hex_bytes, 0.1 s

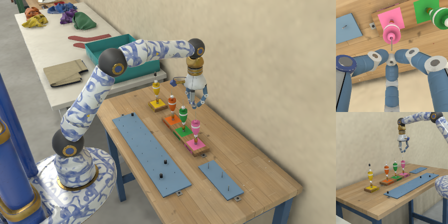R 78 739 1124, 0 100 0, 34 0 94, 10, tips 0 -14 146, 11 6 146, -11 6 146. Base. Camera 979, -3 57 82, 100 5 0

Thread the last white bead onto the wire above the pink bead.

7F7804858800800800FFF800800800800800800800800800800800800
